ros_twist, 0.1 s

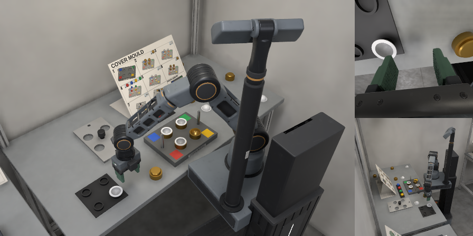R 249 427 965, 0 0 -100, 18 -98 0, 61. Base. Camera -555 730 1967, 63 -42 -65, -54 -84 1

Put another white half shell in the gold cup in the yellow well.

twist: {linear: {x: -0.033, y: 0.164, z: -0.055}, angular: {x: 0.00, y: 0.00, z: 0.00}}
gripper: {position: 0.061}
cmd_vel: {linear: {x: 0.000, y: 0.000}, angular: {z: 0.00}}
